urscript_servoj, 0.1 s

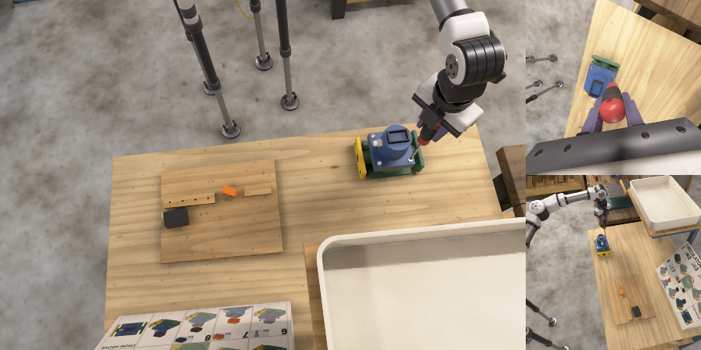R joints -44 109 99 61 69 91 -119, 868 144 240, 1 0 -100, 98 22 1, 31. Torso joints 670. Base. Camera 1072 -254 995, -34 6 -94, 43 90 -9
servoj([-0.7671, 1.9006, 1.7286, 1.0705, 1.2111, 1.5822, -2.0729])
rq_move(182)
set_torso([0.670])
set_base([0.000, 0.000, 0.0000])

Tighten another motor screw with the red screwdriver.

servoj([-0.7675, 1.9170, 1.7535, 1.0733, 1.1865, 1.5627, -2.3902])
rq_move(205)
